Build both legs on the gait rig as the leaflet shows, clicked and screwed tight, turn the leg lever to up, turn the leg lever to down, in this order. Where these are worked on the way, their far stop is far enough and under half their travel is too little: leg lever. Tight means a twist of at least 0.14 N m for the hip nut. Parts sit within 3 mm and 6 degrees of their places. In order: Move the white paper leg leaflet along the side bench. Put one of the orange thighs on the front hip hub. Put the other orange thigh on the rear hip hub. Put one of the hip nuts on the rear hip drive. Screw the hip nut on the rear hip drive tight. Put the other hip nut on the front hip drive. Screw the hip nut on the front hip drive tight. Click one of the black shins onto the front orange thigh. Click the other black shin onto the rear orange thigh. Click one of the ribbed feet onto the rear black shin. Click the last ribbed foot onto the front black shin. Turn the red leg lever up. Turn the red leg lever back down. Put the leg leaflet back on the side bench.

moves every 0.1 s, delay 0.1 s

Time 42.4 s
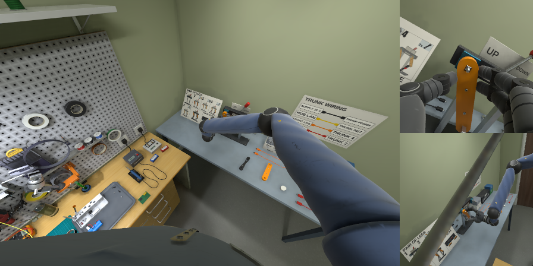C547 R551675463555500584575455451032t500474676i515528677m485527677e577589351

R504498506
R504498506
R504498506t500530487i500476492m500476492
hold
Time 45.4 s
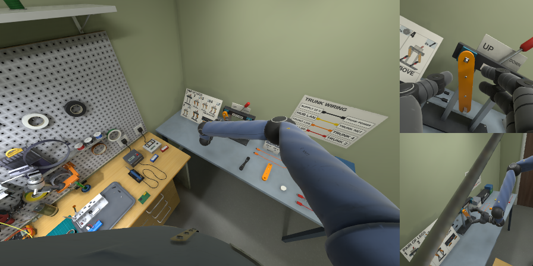C547 R547675451554504584578461452048t500464676i515535678m485534678e585598347

R533513470501500519500
R541515470500501520500
R544515472500502520500
R544516472499504520500
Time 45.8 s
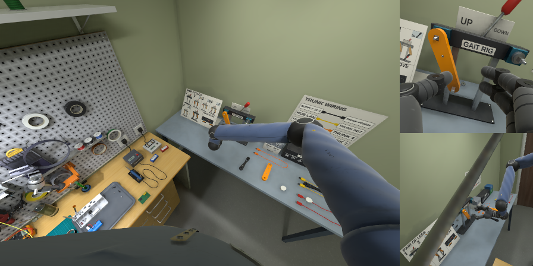C547 R563683439550520584586487451048t500464676i515535678m485534678e611593341

R544515472498505520500
R543514473498506519500
R541513473498507519500e543480482
R539513473497507518500e543483478
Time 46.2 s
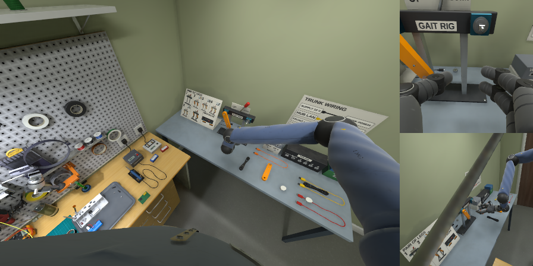C547 R579689429549534580583507445048t500464676i515535678m485534678e625588336

R536511474497508518500e541487476
R535511474497509518500
R532510476497510518500
R530509476496510517500
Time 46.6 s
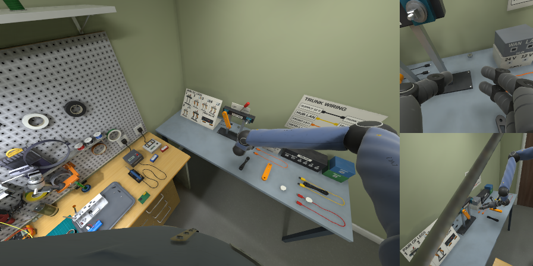C547 R594695419548549573572525435048t500464676i515535678m485534678e643584326

R527509476496511516500
R526508478497511515500
R524507478497512515500
R522506479497513515500
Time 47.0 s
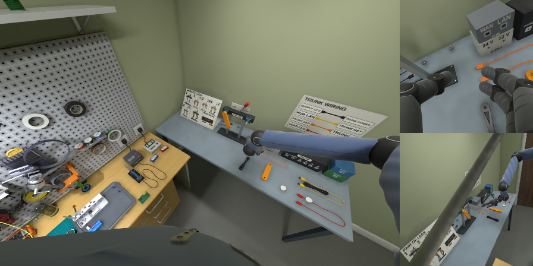C547 R608700408545565561550538422048t500464676i515535678m485534678e659588309

R521506479497514514500
R519506480498514513500
R517506480498514513500
R516505480498515513500
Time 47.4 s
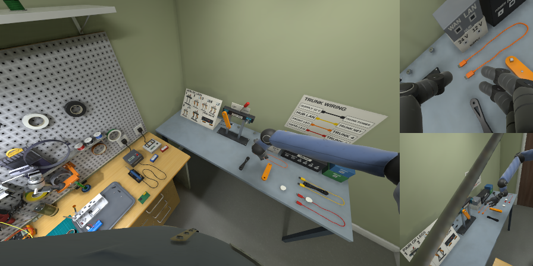C547 R615703400542575551529542414048t500464676i515535678m485534678e665592301

R514504480498515512500
R512504481498516512500
R511504482498516512500e506501489
R508503487498513509500e505501492
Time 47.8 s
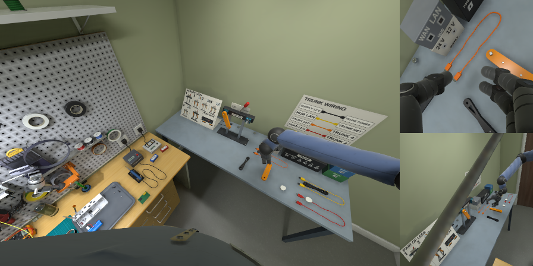C546 R621706392538584540500543410048t500464676i515535678m485534678e669595294

R503500494
hold
hold
hold
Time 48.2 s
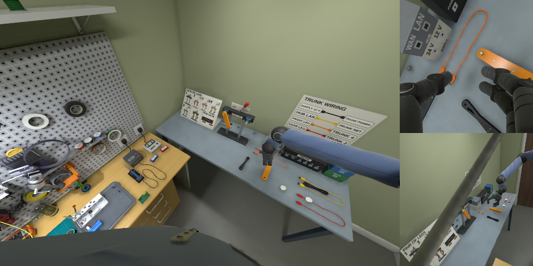C546 R623707390536586535491541409048t500464676i515535678m485534678e671595291

hold
hold
R499498500
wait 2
R498498500
hold
